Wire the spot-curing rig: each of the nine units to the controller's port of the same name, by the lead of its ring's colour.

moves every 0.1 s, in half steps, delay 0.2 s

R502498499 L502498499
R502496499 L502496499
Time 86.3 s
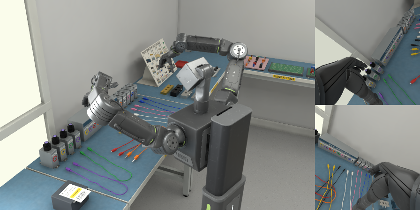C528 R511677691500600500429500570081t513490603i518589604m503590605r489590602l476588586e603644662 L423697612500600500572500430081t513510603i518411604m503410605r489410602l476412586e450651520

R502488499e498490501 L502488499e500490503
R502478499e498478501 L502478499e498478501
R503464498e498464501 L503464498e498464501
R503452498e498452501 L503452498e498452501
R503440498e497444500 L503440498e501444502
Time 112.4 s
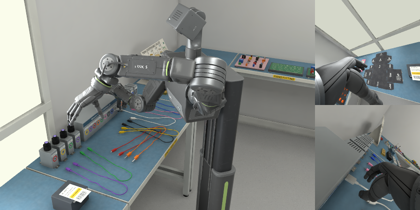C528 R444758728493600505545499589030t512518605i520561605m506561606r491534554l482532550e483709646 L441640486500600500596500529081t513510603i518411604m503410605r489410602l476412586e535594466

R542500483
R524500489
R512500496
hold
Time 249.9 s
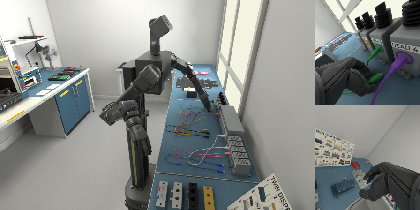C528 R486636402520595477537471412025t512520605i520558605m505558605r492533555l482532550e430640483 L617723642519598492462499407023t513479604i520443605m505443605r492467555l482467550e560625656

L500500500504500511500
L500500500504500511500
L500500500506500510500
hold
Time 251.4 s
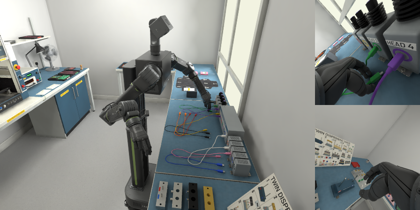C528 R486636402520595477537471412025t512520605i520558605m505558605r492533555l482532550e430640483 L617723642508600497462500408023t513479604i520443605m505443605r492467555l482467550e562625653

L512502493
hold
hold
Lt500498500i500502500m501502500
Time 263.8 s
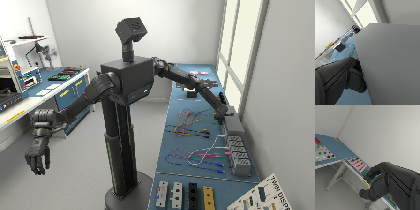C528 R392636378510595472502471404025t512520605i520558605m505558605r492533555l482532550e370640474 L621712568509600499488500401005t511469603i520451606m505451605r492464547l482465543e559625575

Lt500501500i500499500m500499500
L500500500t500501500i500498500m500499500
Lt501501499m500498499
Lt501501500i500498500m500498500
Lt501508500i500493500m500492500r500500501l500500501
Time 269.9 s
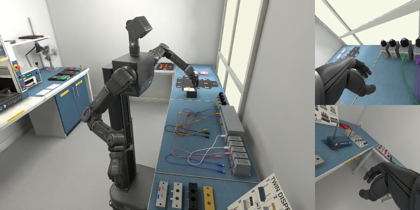C528 R456692415509599495501495400025t512520605i520558605m505558605r492533555l482532550e399648496 L580668660507600495442500419026t513480604i520441606m505441605r492466556l482467550e504588675

B478545576
B480542569
B482538561
B485532552
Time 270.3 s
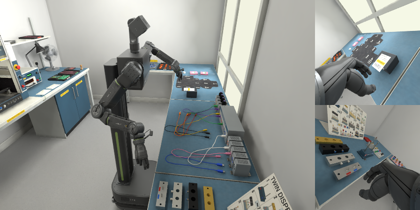C528 R484692442510599497524494403025t512520605i520558605m505558605r492533555l482532550e410649508 L549669709508600496462500408026t513480604i520441606m505441605r492466556l482467550e472588706

B489525542
B492518531
B496511518
B499505508
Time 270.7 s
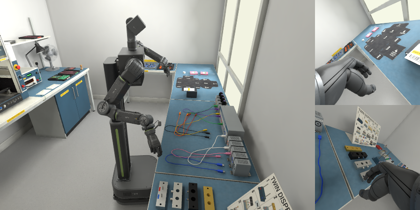C528 R498692464511599498539494408025t512520605i520558605m505558605r492533555l482532550e416648517 L522668738509600498477500403026t513480604i520441606m505441605r492466556l482467550e446588722

B504505509
B508510519
B513517533
B517523544
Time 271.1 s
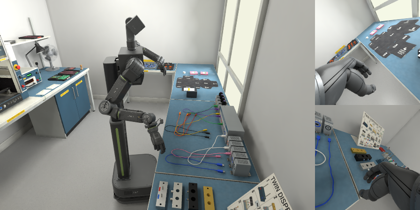C528 R503692469511599499542494410025t512520605i520558605m505558605r492533555l482532550e418648519 L515668743509600498481500402026t513480604i520441606m505441605r492466556l482467550e440588726

B521529555
B524534564
B526538571
B528541576
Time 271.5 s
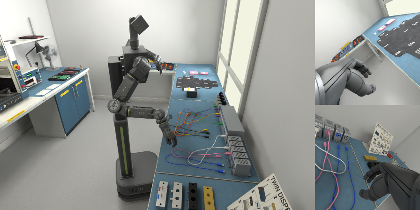C528 R523692487511599500553495415025t512520605i520558605m505558605r492533555l482532550e433648527 L503668760509600500492500400026t513480604i520441606m505441605r492466556l482467550e430588734

B529543580
B529544582
B529543582
B528542579
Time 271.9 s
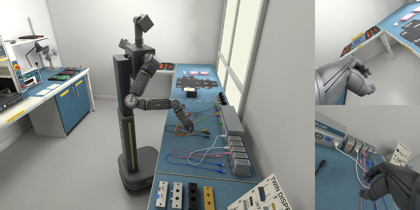C528 R553692525510599502570495428025t512520605i520558605m505558605r492533555l482532550e457648545 L475668788509600501514500401026t513480604i520441606m505441605r492466556l482467550e410588747

B527540575
B525536568
B523531560
B519527551
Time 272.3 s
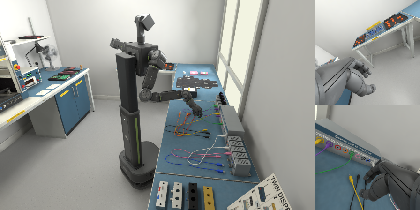C528 R575692572509599504584494446025t512520605i520558605m505558605r492533555l482532550e477649569 L439668811508600503536500407026t513480604i520441606m505441605r492466556l482467550e385588755

B515521541
B511515529
B507508516
hold
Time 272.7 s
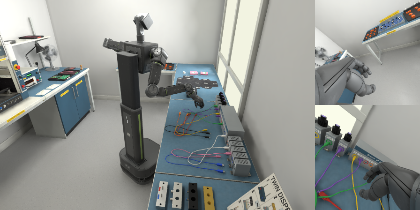C528 R584692606509599506591494460025t512520605i520558605m505558605r492533555l482532550e487648587 L413669821508600504550500413026t513480604i520441606m505441605r492466556l482467550e368588757

hold
hold
hold
hold
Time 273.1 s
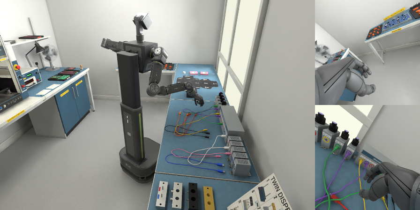C528 R585692612508599506592494462025t512520605i520558605m505558605r492533555l482532550e489648591 L408668822508600505552500415026t513480604i520441606m505441605r492466556l482467550e365588757

hold
hold
hold
hold
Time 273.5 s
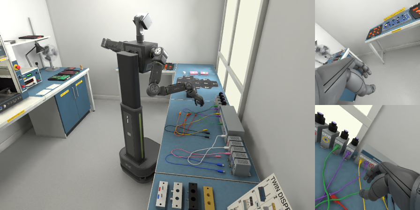C528 R585692611509599506592494462025t512520605i520558605m505558605r492533555l482532550e489648591 L408668821508600505552500415026t513480604i520441606m505441605r492466556l482467550e365588757

R494516502501504502500e500496496
R488534507501508504500e500496496
R480556510502512506500e500500500
R477570511503514507500e504500499
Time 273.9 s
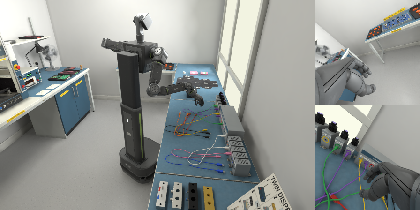C528 R585693611508599506592495462025t512520605i520558605m505558605r492533555l482532550e489648591 L408668821508600505552500415026t513480604i520441606m505441605r492466556l482467550e365588757

R478566509503514507500e503504503
R483554507503510507500
R490536502
R496520500501504504500
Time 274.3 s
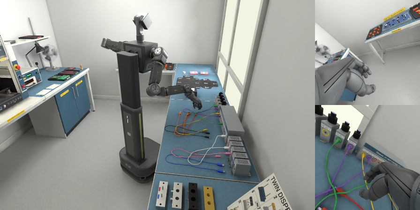C528 R581702613506600507590498456025t512520605i520558605m505558605r492533555l482532550e489648591 L408668821508600505552500415026t513480604i520441606m505441605r492466556l482467550e365588757

hold
R499504498
hold
hold
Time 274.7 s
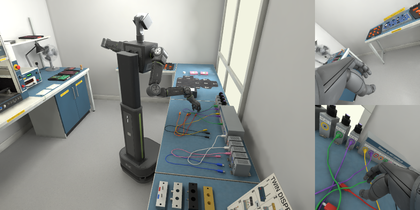C528 R580706614504600508588500453025t512520605i520558605m505558605r492533555l482532550e489649592 L408668821508600505552500415026t513480604i520441606m505441605r492466556l482467550e365588757

hold
R492522490t500504500i500497500m500498500e494494496
R484544482502498499500t501506499e496486484
R479562478502496499500t502519494i499490497m500492497r500501498l500501498e494486485
R479568480t500502500i500498500m500499500r500501500l501500500e493494494
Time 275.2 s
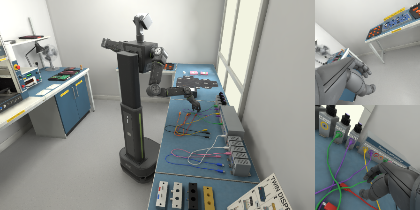C528 R580707614504600508588501453024t513521605i520557606m505558605r492533555l482532550e489649592 L408668821508600505552500415026t513480604i520441606m505441605r492466556l482467550e365588757

R485564484t501510497i500494499m500495499r500500499l500500499e496504506
R490556491500498500500t499491502i501504501m500502501r500500501l500500501e499510513
R499544503m500502501r500500501e504514516
R504534511
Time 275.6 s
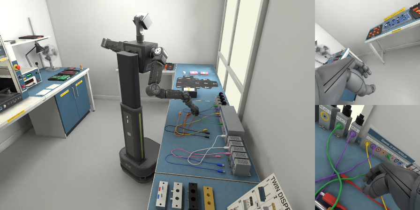C528 R577717611504600509589501454008t513532603i519551605m505553604r492534554l482533550e488648590 L408668821508600505552500415026t513480604i520441606m505441605r492466556l482467550e365588757

R511522522
R514512525
R518504529
R517502532
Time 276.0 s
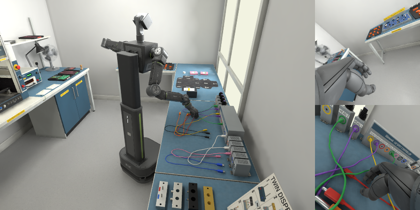C528 R577723612504600508589501455018t513524604i520555605m505555605r492534555l482533550e489650593 L408668821508600505552500415026t513480604i520441606m505441605r492466556l482467550e365588757

R518502534
R518502534
R520502533m500501501
R518502529
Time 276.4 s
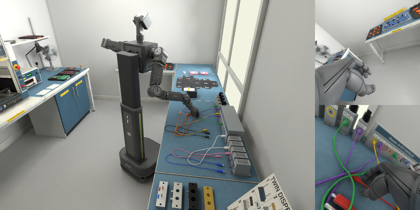C528 R579723616504600508589500455018t513524604i520555605m505554605r492534555l482533550e491653596 L408668821508600505552500415026t513480604i520441606m505441605r492466556l482467550e365588757

R513502523
Rt500504499i500498499m500499500
Rt501509498i499495499m500497499r500500498l500500498
Rt501514496i499493498m500494498l501500498
